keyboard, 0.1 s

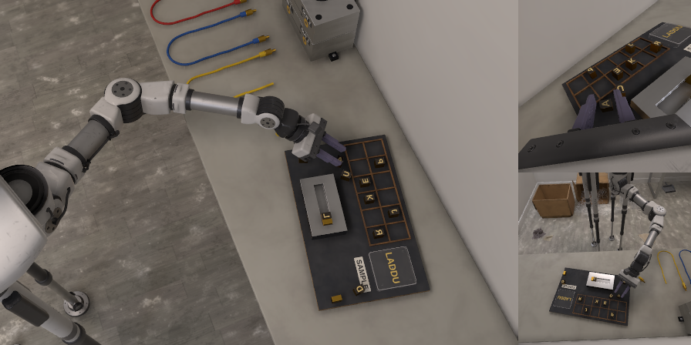R 191 1530 746, 80 54 -26, -31 0 -95, 33. Camera 2444, -1 91 41, 100 1 0

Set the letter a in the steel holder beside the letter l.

> f5
